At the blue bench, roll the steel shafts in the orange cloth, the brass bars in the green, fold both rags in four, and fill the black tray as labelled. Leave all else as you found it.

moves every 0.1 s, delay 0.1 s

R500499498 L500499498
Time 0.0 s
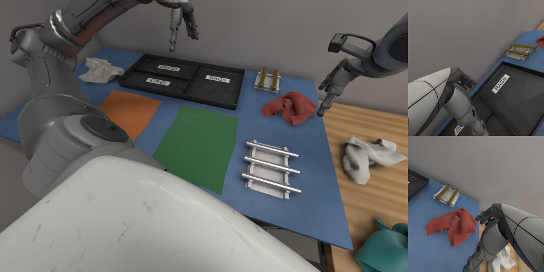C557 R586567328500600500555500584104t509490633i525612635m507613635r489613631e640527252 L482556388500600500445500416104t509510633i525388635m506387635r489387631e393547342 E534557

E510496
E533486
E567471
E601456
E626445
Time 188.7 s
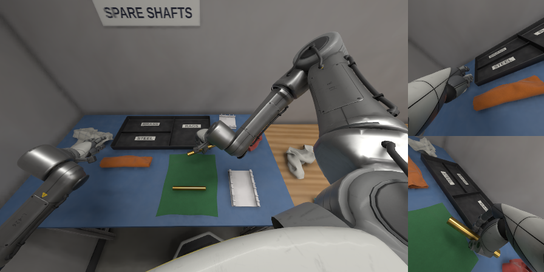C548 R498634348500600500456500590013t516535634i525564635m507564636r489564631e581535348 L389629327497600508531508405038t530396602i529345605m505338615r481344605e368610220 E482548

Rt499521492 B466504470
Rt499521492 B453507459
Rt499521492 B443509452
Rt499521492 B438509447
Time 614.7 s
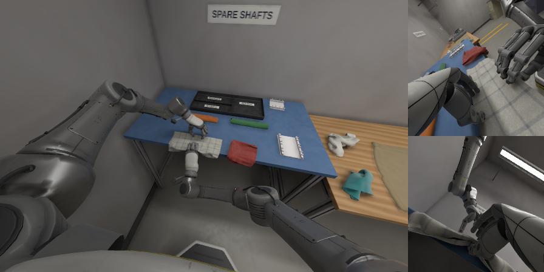C546 R483653373508534594503406534021t515529634i525567635m506565635r489566632e552624287 L490655397503600500402503520044t514479634i525419635m506419635r489419632e428559343 E512546

R502500498t501504500i500496500m500495500r500495500
R501500498t501504500i500496500m500495500r500494500
R501500498500501500500t501504500i500495500m500495500r500494500 Lt500500501
R501501498t501504500i500495500m500495500r500494500
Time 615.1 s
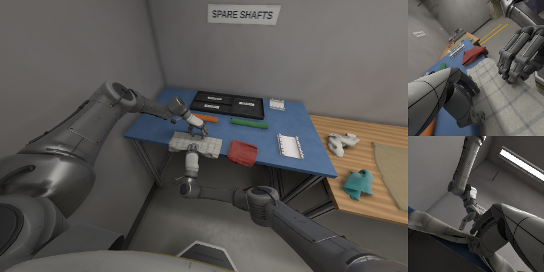C546 R484654373508534594503406534012t516533634i525563635m506560635r489560632e552624287 L490655397503600500402503520044t514480633i525419635m506419635r489419632e428559343 E512546

R501501498t501504500i500495500m500495500r500494500
Rt501504500i500495500m500495500r500494500
R501500498t501504500i500495500m500495500
Rt501505500i500494499
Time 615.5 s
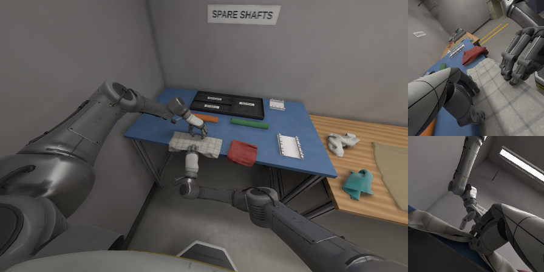C546 R484655372508534594503406534002t516537634i526556636m506554636r489552632e552624287 L490654397503600500402503520044t514479634i525419635m506419635r489419632e428559343 E512546

Rt501505500
Rt501507500i499496499
Rt501511497i498495498m500495497
Rt503526490i495486494m499491495
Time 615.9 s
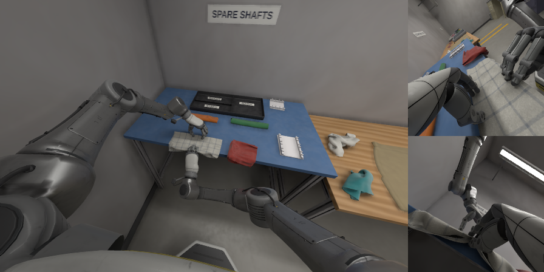C546 R484655372508534594503406534000t516538636i526554636m507554637r489551632e552624287 L490654397503600500402503520044t514479634i525419635m506419635r489419632e428559343 E512546

Rt505540480i493478489m499486492
Rt506543478i494476488m499485492
Rt506542478m500486492
Rt506541478
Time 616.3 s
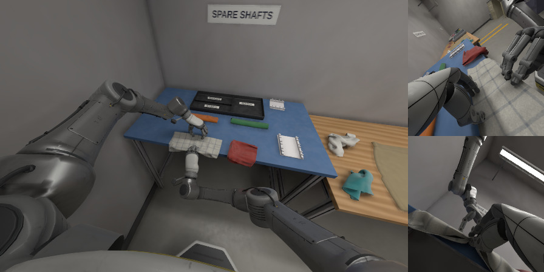C546 R484655372508534594503406534000t517540635i525554636m505552636r489551632e552624287 L490654397503600500402503520044t514479634i525419635m506419635r489419632e428559343 E512546

Rt506541478
Rt506541478 Lt500497500i500503500m500503500r500504500
Rt506541478 L501501498t501495500i500505500m500505500r500506500
Rt506541478 L502502498i500505500
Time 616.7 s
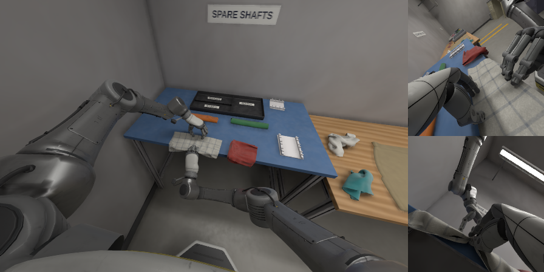C546 R484655372509534594503406534000t517540635i525554636m506553636r489551632e552624287 L490654397503600500402503520041t514479634i525422635m506422635r489422632e428559343 E512546

Rt506541478 L504502498t501495500i500505500m500505500r500506500
Rt506541478 L505502497t500499500i500505500m500505500r500506500
Rt506541478 L506502497i500505500m500505500r500506500
Rt506541478 L506502497i500505500m500505500r500506500
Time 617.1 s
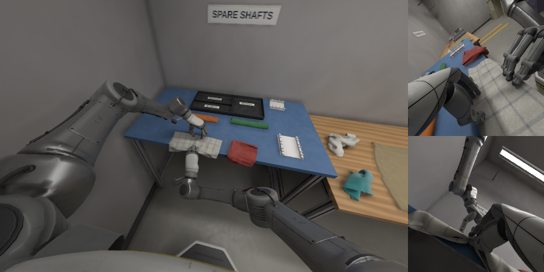C546 R484655372508534594503406534000t517540635i525554636m506552636r489551632e552624287 L491654397503600500402503519036t513481635i525428635m506428635r489429632e429559343 E512546

Rt506541478 L506502497i500505500m500505500r500506500
Rt506541478 L506502497i500505500m500505500r500506500
Rt506541478 L506502497i500505500m500505500r500506500
Rt506541478 L506502497i500505500m500505500r500506500
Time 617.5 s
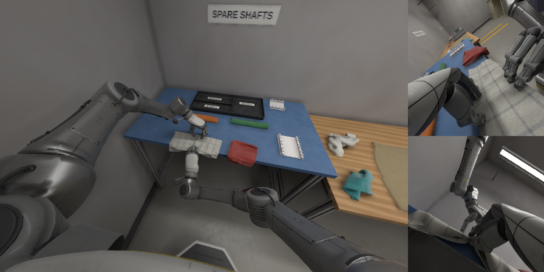C546 R484655372508534594503406534000t517540635i525554636m506552636r489551632e552624287 L493654397503600500402503519033t513483635i525434636m506434635r489437632e430558343 E512546

Rt506541478 L507502497i500505500m500505500r500506499
Rt506541478 L507502496i500506500m500505500r500506499
Rt506541478 L506501496i500506500m500505500r500506500
Rt506541478 L505501497i500506500m500505500
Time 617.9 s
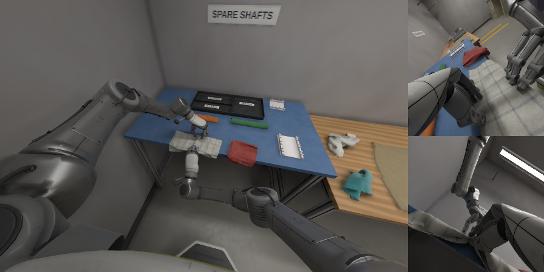C546 R484655372508534594503406534000t517540635i525554636m506552636r489551632e552624287 L494654397503600500402503520027t513484635i525441636m506440635r489444631e431558344 E512546

Rt506541478 L505501497i500506500m500505500r500504500
Rt506541478 Li500506499m500505500
Rt506541478 L502500497m500505500
Rt506541478 Lt503478497i498507497m500503498
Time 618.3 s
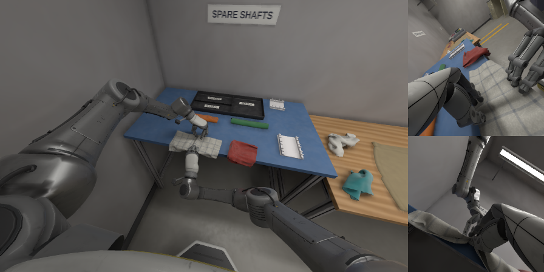C546 R484655372508534594503406534000t517540635i525554636m506552636r489551632e552624287 L495654396503600500402503520018t513482635i525449635m506447636r489448631e431558344 E512546

Rt506541478 Lt504463491i496514494m499507496
Rt506541478 L502499498t506453482i494519489m499511493
Rt506541478 Lt504464484i495518490
Rt506541478 Lt504463483m500510495
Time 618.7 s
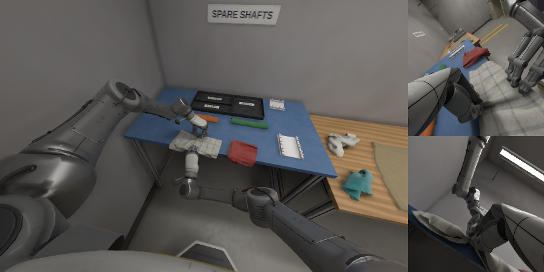C546 R484655372508534593503406534000t517540635i525554636m506552636r489551632e552624286 L495654396503600499402503520000t516466633i523452633m506450634r489448631e431558343 E512546

Rt506541478 Lt504463484
Rt506541478 Lt505462483
Rt506541478 Lt504463483i494518490
Rt506541478 Lt504463483
Rt506541478 Lt504463483
Rt506541478 Lt504463483m501509495
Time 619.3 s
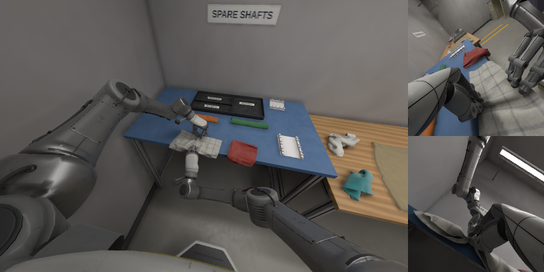C546 R484655372508534593503406534000t517540635i525554636m506552636r489551632e552624286 L495654396504600499402504520000t516464633i524451634m504452634r489449631e431558343 E512546

Rt506541478 Lt504463483
Rt506541478 Lt504463482
Rt506541478 Lt504463482
Rt506541478 Lt505463482
Rt506541478 Lt505463482
Rt506541478 Lt505463482
Rt506541478 Lt505463482
Rt506541478 Lt505463482
Rt506541478 Lt505463482
Rt506541478 Lt505463482
Rt506541478 Lt505463482
Rt506541478 Lt505463482
Rt506541478 Lt505463482
Rt506541478 Lt505463482
Rt506541478 Lt505463482
Rt506541478 Lt505463482
Rt506541478 Lt505463482
Rt506541478 Lt505463482
Rt506541478 Lt505463482
Rt506541478 Lt505463482
R501498499t506541478 L500499499t505463482
R502496499t506541478 L500497499t505463482
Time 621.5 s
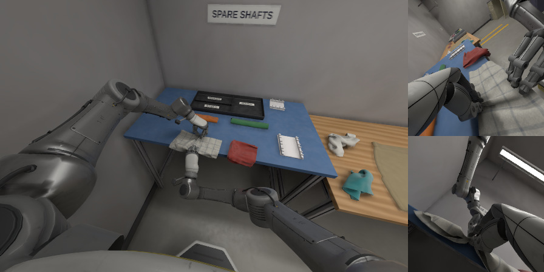C546 R484655372508534593503406534000t517540635i525554636m506552636r489551632e552624286 L495654396503600499402504520000t516464633i524451634m506451634r489449631e431558343 E512546

R503493499t506541478 L501494499t504463482
R504490498t506541478 L501492498t504463482
R505487497t506541478 L501489498t504463482
R505485497t506541478 L501488498t504463482
